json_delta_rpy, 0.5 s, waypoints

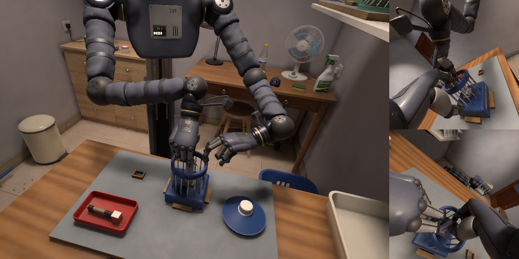R 554 -13 163, 1 4 -100, 85 -53 -1, 0, tips 16 36 124, 17 53 126, 6 45 63, -10 43 56, -22 41 51. L 556 69 157, -3 -51 -86, 6 86 -51, 47, tips 15 -16 124, 23 -78 125, 6 -78 125, -10 -41 66, -21 -39 59. Base. Camera 1008 -162 614, -78 27 -57, 29 96 6

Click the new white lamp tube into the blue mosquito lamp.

{"right": {"position": {"x": -0.2, "y": -0.3, "z": -17.0}, "rotation": {"roll": -0.3, "pitch": 0.6, "yaw": 0.0}, "thumb": {"thumb_x": 3.4, "thumb_y": 30.5, "thumb_z": -14.3}, "index": {"index_x": 6.5, "index_y": -31.6, "index_z": -18.3}, "middle": {"middle_x": 0.0, "middle_y": 1.0, "middle_z": -0.2}, "ring": {"ring_x": 0.5, "ring_y": 0.4, "ring_z": 0.1}, "little": {"little_x": 0.0, "little_y": 1.0, "little_z": -1.0}}, "left": {"position": {"x": 0.5, "y": 2.3, "z": -5.1}, "rotation": {"roll": 0.6, "pitch": 0.4, "yaw": 0.1}, "grip": 0.44, "thumb": {"thumb_x": -0.4, "thumb_y": -0.4, "thumb_z": 0.0}, "index": {"index_x": 0.8, "index_y": 1.6, "index_z": -0.1}, "middle": {"middle_x": -0.1, "middle_y": 6.7, "middle_z": -0.7}, "ring": {"ring_x": 0.0, "ring_y": -0.1, "ring_z": -0.5}, "little": {"little_x": 0.2, "little_y": 0.0, "little_z": 0.1}}, "base": {"forward": 0.1, "left": 0.0, "turn_left": 0.0}}
